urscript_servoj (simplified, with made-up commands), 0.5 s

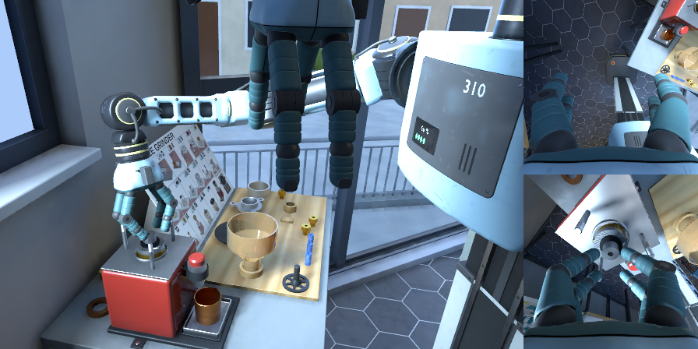R joints 63 30 -56 65 -104 98 -4, 556 -196 212, -14 22 -97, -85 -52 0, 27, tips 18 -22 131, 19 21 131, -19 22 131, -19 -22 131. L joints 142 43 -109 107 -50 97 -30, 383 152 506, 0 0 -100, 0 -100 0, 112, tips 19 66 131, 19 -66 131, -19 -66 131, -19 66 131. Torso joints 784. Base. Camera 460 435 605, -17 -89 -42, -98 17 3
right: servoj([1.1047, 0.5261, -0.9774, 1.1262, -1.8204, 1.7096, -0.0699])
right: rq_move(194)
right: set_thumb([0.018, -0.022, 0.131])
right: set_index([0.019, 0.021, 0.131])
right: set_middle([-0.019, 0.022, 0.131])
right: set_ring([-0.019, -0.022, 0.131])
left: servoj([2.4796, 0.7432, -1.8979, 1.8633, -0.8649, 1.6975, -0.5150])
left: rq_move(0)
left: set_thumb([0.019, 0.066, 0.131])
left: set_index([0.019, -0.066, 0.131])
left: set_middle([-0.019, -0.066, 0.131])
left: set_ring([-0.019, 0.066, 0.131])
set_torso([0.784])
set_base([0.000, 0.000, 0.0000])

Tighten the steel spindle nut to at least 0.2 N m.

right: servoj([1.2646, 0.3792, -1.2160, 0.9346, -1.8772, 1.8394, -1.3297])
right: rq_move(193)
right: set_thumb([0.018, -0.021, 0.131])
left: servoj([2.4799, 0.7439, -1.8976, 1.8641, -0.8639, 1.6975, -0.5144])
